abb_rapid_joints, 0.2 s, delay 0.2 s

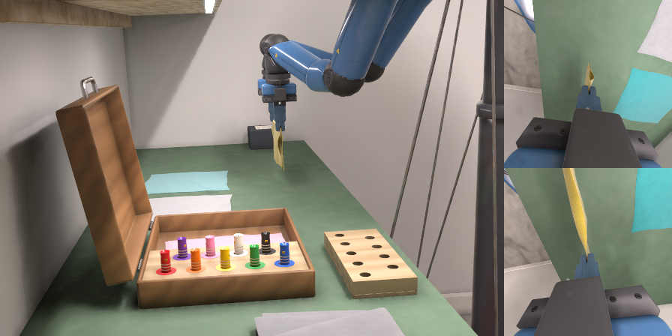R joints 4 26 82 0 -108 -123, 587 -251 173, 0 0 -100, 87 49 0, 2. L joints -36 25 83 0 -108 155, 488 -77 174, 0 0 -100, 87 50 0, 2. Torso joints 800. Base. Camera -232 1513 449, 45 -87 -22, -89 -45 -4
T_ROB_R: MoveAbsJ [4.0,26.2,81.6,0.0,-107.6,-123.4], vmax, fine, tool0;
T_ROB_R: g_MoveTo 2.4;
T_ROB_L: MoveAbsJ [-35.7,25.4,83.0,0.0,-108.4,155.4], vmax, fine, tool0;
T_ROB_L: g_MoveTo 2.3;
Set_torso [800.2];
Set_base [0.0,0.0,0.0];

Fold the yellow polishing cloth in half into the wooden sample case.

T_ROB_R: g_MoveTo 1.7;
T_ROB_L: MoveAbsJ [-35.7,25.2,83.2,0.0,-108.5,155.5], vmax, fine, tool0;
T_ROB_L: g_MoveTo 0.0;
Set_base [-0.1,0.1,0.0];
